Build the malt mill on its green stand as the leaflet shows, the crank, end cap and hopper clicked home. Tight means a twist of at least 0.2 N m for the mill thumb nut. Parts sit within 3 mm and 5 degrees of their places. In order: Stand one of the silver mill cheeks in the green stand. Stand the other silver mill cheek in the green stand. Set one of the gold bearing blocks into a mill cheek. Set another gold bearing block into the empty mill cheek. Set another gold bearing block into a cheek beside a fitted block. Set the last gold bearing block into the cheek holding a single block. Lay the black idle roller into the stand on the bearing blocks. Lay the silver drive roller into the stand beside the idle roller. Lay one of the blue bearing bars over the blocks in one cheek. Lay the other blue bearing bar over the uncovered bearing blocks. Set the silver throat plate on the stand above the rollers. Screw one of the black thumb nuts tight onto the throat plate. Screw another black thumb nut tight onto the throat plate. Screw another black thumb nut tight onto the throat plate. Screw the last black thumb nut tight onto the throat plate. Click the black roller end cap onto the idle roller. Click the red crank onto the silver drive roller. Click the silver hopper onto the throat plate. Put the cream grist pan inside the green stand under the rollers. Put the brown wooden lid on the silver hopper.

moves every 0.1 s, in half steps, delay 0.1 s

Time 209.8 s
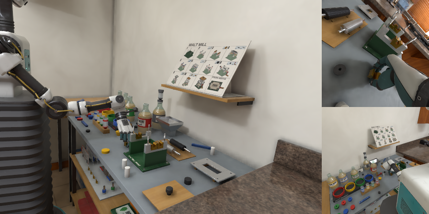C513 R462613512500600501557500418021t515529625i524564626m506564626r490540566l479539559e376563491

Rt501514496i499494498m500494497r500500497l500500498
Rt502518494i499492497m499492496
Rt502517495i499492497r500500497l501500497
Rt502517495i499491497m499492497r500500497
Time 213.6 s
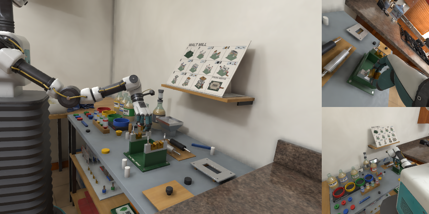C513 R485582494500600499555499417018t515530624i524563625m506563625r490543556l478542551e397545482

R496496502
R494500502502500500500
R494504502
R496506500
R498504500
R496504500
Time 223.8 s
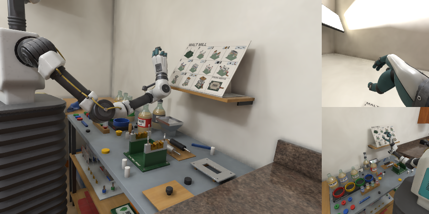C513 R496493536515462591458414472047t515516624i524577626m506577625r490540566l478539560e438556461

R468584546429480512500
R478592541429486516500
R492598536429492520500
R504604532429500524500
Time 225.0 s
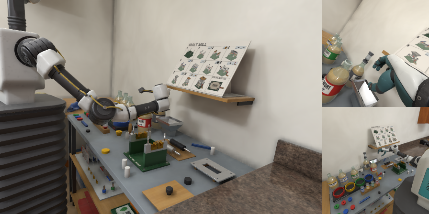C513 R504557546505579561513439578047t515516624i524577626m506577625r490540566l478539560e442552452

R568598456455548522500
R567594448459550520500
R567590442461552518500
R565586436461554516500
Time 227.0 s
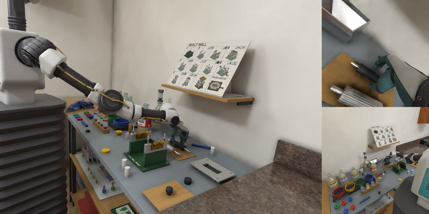C513 R533609518500600500582500557046t515516624i524577626m506577625r490540566l478539560e447545463

Rt500505500i500494500m500495500
Rt500504500i500494500m500495500
R496494498500502498500t500504500i500494500m500495500
Rt500504500i500494500m500495500
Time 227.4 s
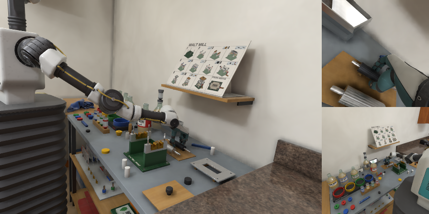C513 R533611519500600500582500557033t515522624i524570626m506570625r490540566l478539560e447544464

R496496498500500500500t500504500i500494500m500495500
Rt500501500i500498500m500499500
Rt501512497i499494498m500495498r500501498l501500499
Rt502525492i498488496m499490495r500500497l501500497
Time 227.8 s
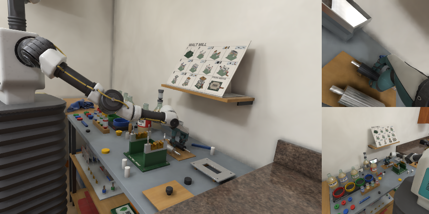C513 R533611519500600500582500557028t515524625i524567626m506567626r490540566l479539559e447545464

Rt503533488i498483494m499485493
Rr500500497
Ri498482494m500484494r500500497l501500498
Rl501500498
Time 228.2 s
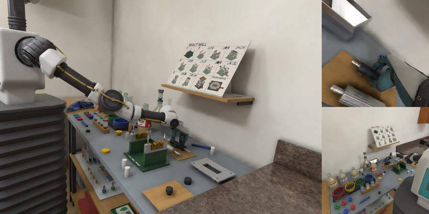C513 R533611518500600500582500557025t515526624i524566625m506566625r490540562l479539556e447545464

R494492500r500500497l500500498
R494492500l500500498
hold
Rr500501497l500501498
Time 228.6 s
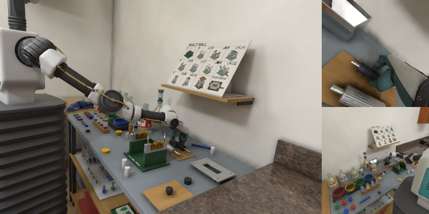C513 R533611518500600500583500557025t515526624i524566625m507566625r490540559l479540554e447545464

hold
hold
R496472500t503532488r500501499l500501499
R496454498498498498500
R495442490494488494500
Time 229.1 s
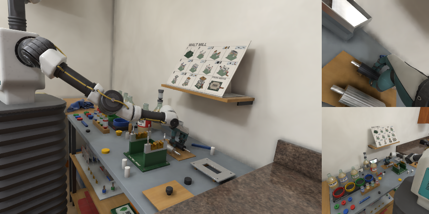C513 R533609519500600500582500557025t515526624i525566625m507566625r490541557l478541552e447546462

R493442478485472491500r500501499l500501499
R488446469475456485500
R488446461469444482500
R482450459465438482500
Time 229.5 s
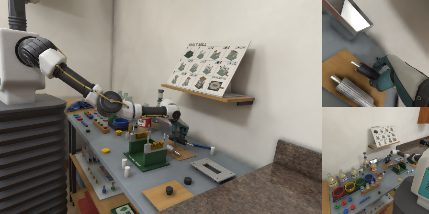C513 R532600514509599489569502573025t515526624i525566625m507566625r490542556l478542551e447546455

R480450459465436482500
R476450463465436482500
R476450467467436482500
R474452469467436484500
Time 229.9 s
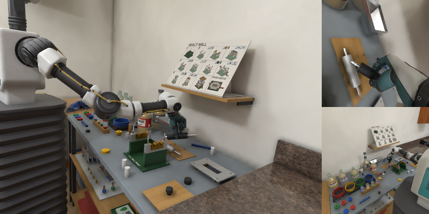C513 R529591505529592474533516593025t515526624i525566625m507566625r490542556l478542551e447545447

R470454472465434486500
R469454474465432484500
R467454476467432486500
R465456480469434486500
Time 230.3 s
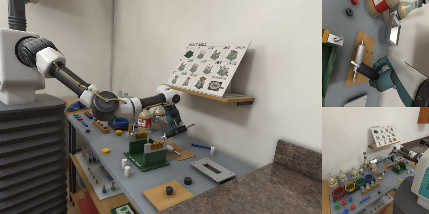C513 R526584500549582472498534594025t515526624i525566625m507566625r490542556l478542551e447544442

R461458482469434488500
R457460484469434488500
R457462486467432488500
R455464486469432490500t504531488m498484493r499501500
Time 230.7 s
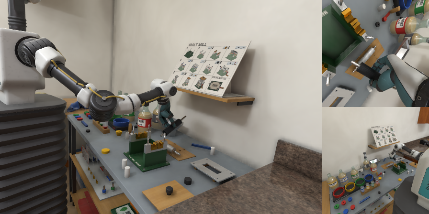C513 R519576497569571484459556571025t515526624i525566625m507567625r490542556l478542551e446542434

R453466489469432492500
R449468489469432492500
R447470491470432494500
R445474489472432496500
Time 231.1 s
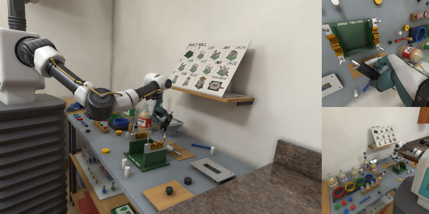C513 R511571496576565502439570538025t516526624i525566626m506567625r490543556l478542551e446540430

R443480487472430498500
R443488481470430500500
R447496475470432504500
R450510465470434510500
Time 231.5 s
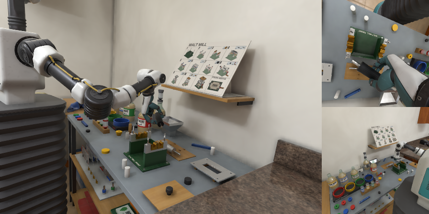C513 R501568494571566525434574493025t516527624i524567626m506567625r490543556l478542551e445536424

R459524454473444516500
R479540445479466521500
R499548444487490523500
R508544458493502516500
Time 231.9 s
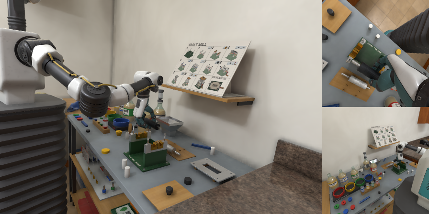C513 R493576485551579535436562455025t516527624i524567626m506567625r490543556l478542551e444533417

R505532476496504508500
R500514492
R496500498500502500500
hold
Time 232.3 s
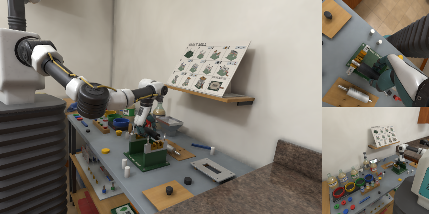C513 R494583480547582533432557454025t516527624i524567626m506567625r490543556l478542551e443534417

hold
R498492500
hold
hold
hold
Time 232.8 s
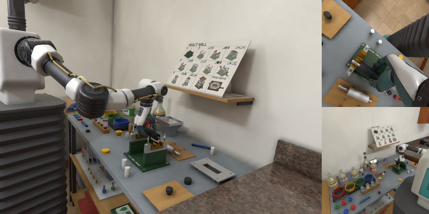C513 R494582480547582533431557455025t516527624i524567626m506567625r490543556l478542551e443534417

hold
hold
R496494502t502530489
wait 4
R498498500500496500500
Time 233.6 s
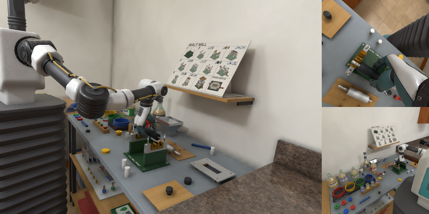C513 R494583480547582533431557455025t515527624i524566626m506567625r490543556l478542551e443534417

R498502500500494500500
R498504500
R498502500
R498502500
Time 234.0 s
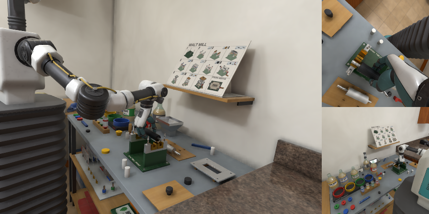C513 R494584480546582534433557453025t515527624i524566626m506567625r490543556l478542551e443535417

R496502500
R496502500
R496504500
R496504500
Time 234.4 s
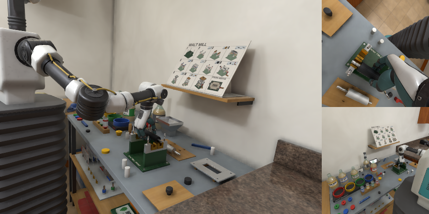C513 R494586480546582534433557453025t515527624i524566626m506567625r490543556l478542551e442536418

R496504500
R496502500
R496502500
R496504500
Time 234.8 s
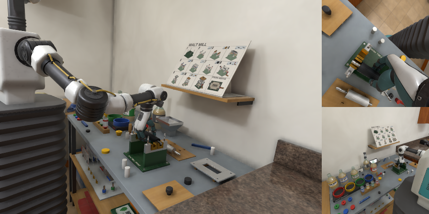C513 R494588480546582534433557453025t515527624i524566626m506567625r490543556l478542551e442537418

R496504500
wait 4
R498498500t502523493i497486496m500488495
R498498500500498500500t500508498i499495499m500496499
Rt500499500i500501500m500501500
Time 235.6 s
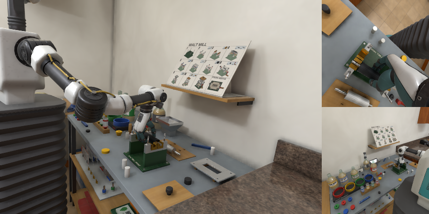C513 R494590480546582534433557453026t515526624i524566626m507567625r490543556l478542551e441538418

R496494500500500500500t500497500i501503500m500503500
R488476493t500496500i501505500m500505500
R477458485500502500500t500498500i500502500m500502500r500499502l500499501
R477448485502508502500t500493500i500507500m500508500l501498502
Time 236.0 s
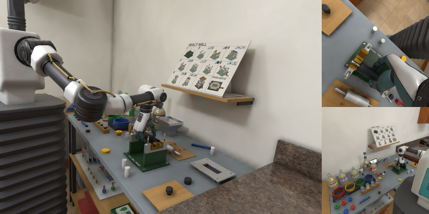C513 R493587479546582534433557453033t515522624i525571626m507571626r490543556l478542551e442533415

R485452491504516504500i499507500r500498506l500499502
R504456502508536506500r500500504l501498505
R523460511512554505500i499502500r500499503l500500504
R533468514516566507500r500500502l501499503
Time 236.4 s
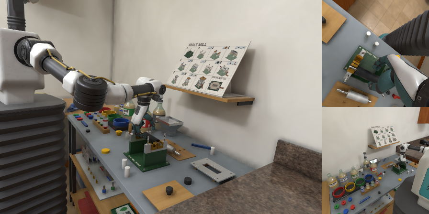C513 R492578478549582529425557467046t515517624i524578626m507578626r490541561l478540555e444527413

R537474514516572507500r500500502l500500502
R539480512516574507500r500500502
R541486512518572507500r500500502l500500502
R541492512518572505500r500500502
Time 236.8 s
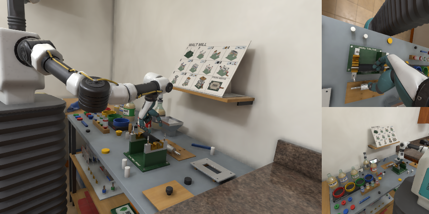C513 R500574479555582513417554513047t515516624i523577626m507578626r490541564l478540558e445529417

R541496510516572507500
R540502508516570507500r500499501l501500501
R540506508519570509500r500499501
R540510508519572509500
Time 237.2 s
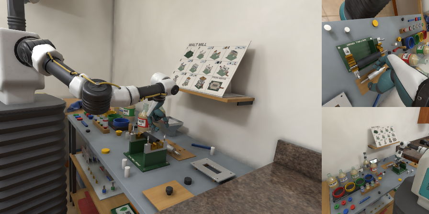C513 R507574480554584497428547552047t515516624i523577626m507578626r490541565l478539559e446531420

R542512506519572509500
R542516506519570509500
R542520504519570511500
R542522504519570511500
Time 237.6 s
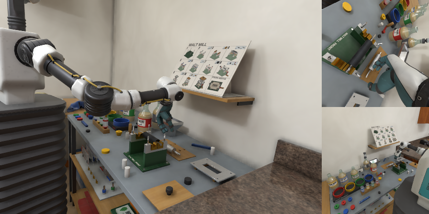C513 R516578481541590483465532588047t515516624i523577626m507578626r490540566l479539559e447534425

R540524502519570511500
R540528500521570511500
R540532498521570511500
R540534496521570511500
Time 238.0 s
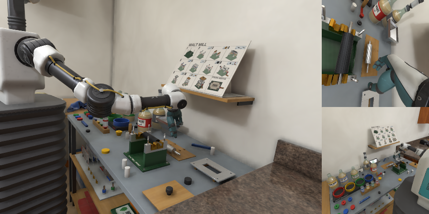C513 R524584481523595480508518598047t515516624i523577626m507578626r490540566l479539559e447537429

R540536496521570511500
R540540494523570509500
R538542492523568509500
R533542488520564507500
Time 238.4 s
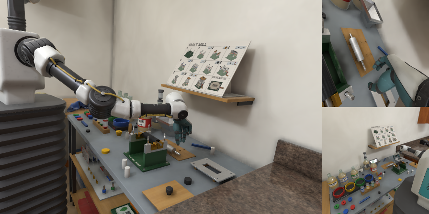C513 R532592480508599487552507585047t515516624i523577626m507578626r490540566l479539559e447539433

R529538486518558505500
R521530489514546503500
R514522493510532501500
R506510496506518500500
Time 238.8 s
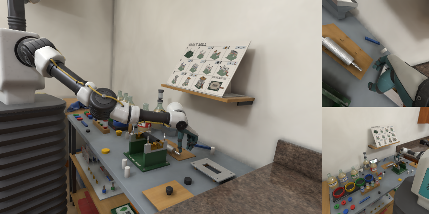C513 R538600478500600498579501561047t515516624i523577626m507578626r490540566l479539559e447541435

hold
hold
hold
hold
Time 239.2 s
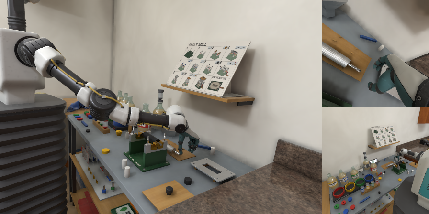C513 R539602478501600500582500557047t515516624i523577626m507578626r490540566l479539559e447541435

B500501500
B502508500
B506522499
B511536499
B514547499
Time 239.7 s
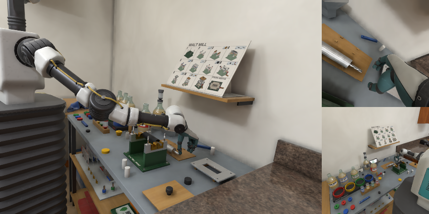C513 R537602480500600500582500557047t515516624i523577626m507578626r490540566l479539559e444541438

B516554499
B516554499
B514547499
B510536499
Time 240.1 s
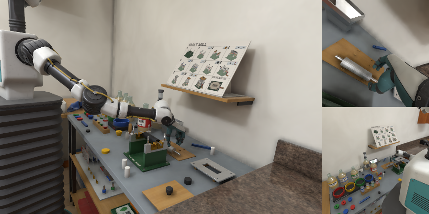C513 R522601503501600499582500557047t515516624i523577626m507578626r490540566l479539559e429541461

B506521499
hold
hold
hold
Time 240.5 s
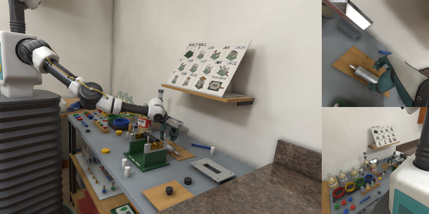C513 R518601508501600500582500557047t515516624i523577626m507578626r490540566l479539559e426541466

hold
hold
hold
hold
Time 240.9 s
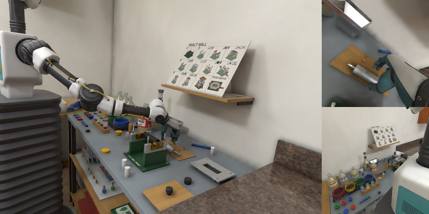C513 R518602507501600500582500557047t515516624i523577626m507578626r490540566l479539559e426541465

hold
hold
hold
hold
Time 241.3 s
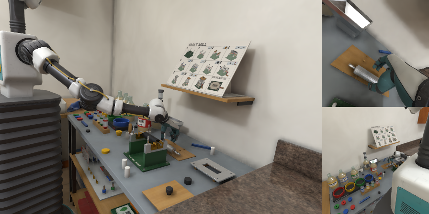C513 R518602507500600500582500557047t515516624i523577626m507578626r490540566l479539559e426541466

R494486504
R494480506500500502500
R496480504
hold
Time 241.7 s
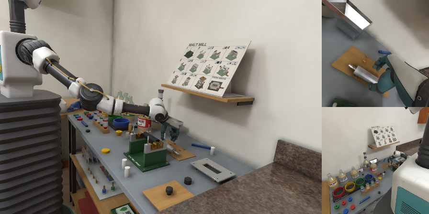C513 R518600508500600500582500557047t515516624i523577626m507578626r490540566l479539559e426541465

hold
hold
hold
R496514502
R496530502500500498500
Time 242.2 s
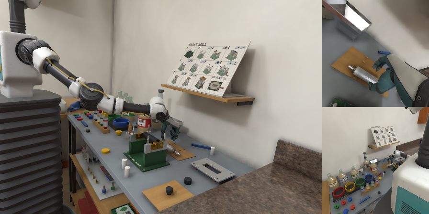C513 R518599508500600500582500557047t515516624i523577626m507578626r490540566l479539559e427541466

R494538502
R496534500
R496532498
R496528500t500505500i500494500m500494500
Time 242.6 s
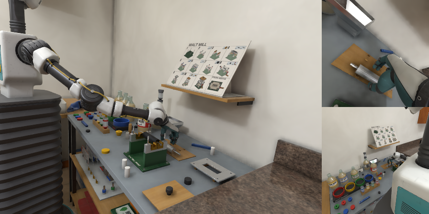C513 R518606508500600500582500557047t515516624i523577626m507578626r490540566l479539559e426543468

R496516500
Rt500505500i500494500m500494500
Rt500504500i500493500m500494500
Rt500504500i500493500m500494500
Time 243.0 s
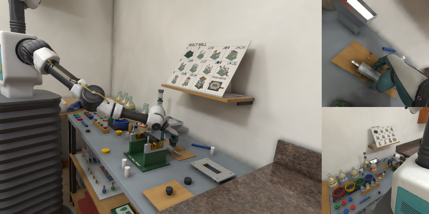C513 R518611508500600500582500557036t515521624i523571626m507572626r490540566l479539559e426543471

Rt500504500i500493500m500494500
Rt500504500i500499499m500494499
Rt500501500i500497499m500498499
Rt501513497i499491497m499494497r500500499l500500499
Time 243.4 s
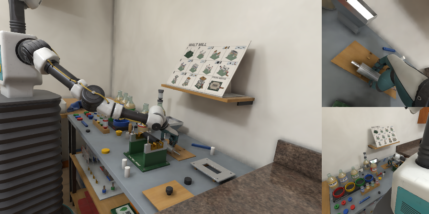C513 R518611508500600500582500557029t515523625i524566626m507566626r490540566l479539559e426543471

Rt502525492i498485496m499489495r500500497l500500497
Rt503533488i498482494m499485493
Rr500500497
Ri498481494m499484494r500500497l501501498
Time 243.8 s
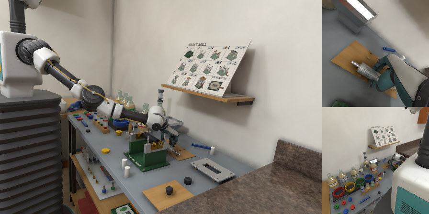C513 R518611508500600500582500557025t515525624i524565625m506566625r490540563l478539557e426544471

Ri497481494l501501498
R494490500r500500497l501501498
Rr500501497l500500498
hold
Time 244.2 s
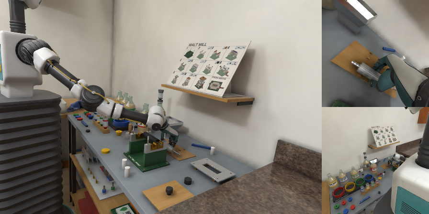C513 R518611508500600500582500557025t515525624i524565626m506565625r490540561l479540555e426544470

Rr500501497l500500498
hold
hold
R496468500r500501499l500501499
R494446504502498498500
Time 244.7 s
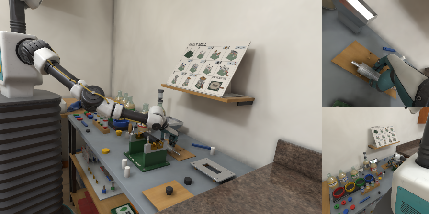C513 R518611508500600500582500557025t515525624i524565626m506565625r490541557l479541552e426544470

R490430531506484494500
R479428559511468489500t503532488r500501499
R467424590517454483500
R458416604521446477500
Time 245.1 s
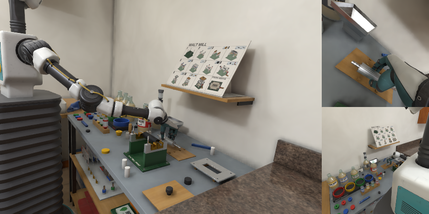C513 R517601514503600504576495565025t515525624i524565626m505565626r490542556l478541551e425543466

R448412609523442475500
R442406605525440473500
R437404596526442469500
R433404588528446466500
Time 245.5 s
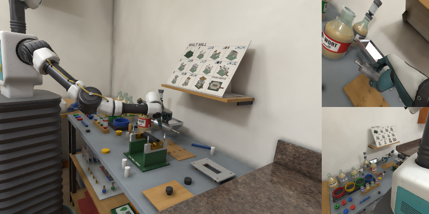C513 R507583538516596524540471587025t515524624i524564626m505565626r490542556l478542551e423546466

R430406576530450466500
R433414564528456470500
R444428547523466477500
R460444532517476483500
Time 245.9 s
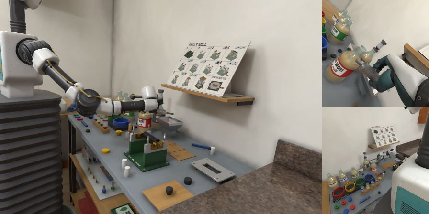C513 R496568552524586545506452588025t516524624i524564626m505564626r490542556l478542551e422548466

R477466517509486489500
hold
hold
hold
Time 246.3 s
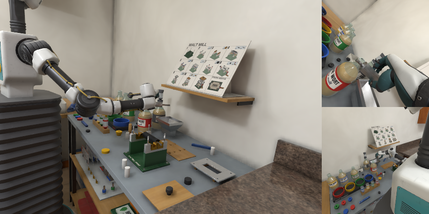C513 R492562557525580554492446584025t516524624i524564626m505564625r490542556l478542551e421549467

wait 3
R496494498
hold
hold
Rt501533488m501486494r499501500
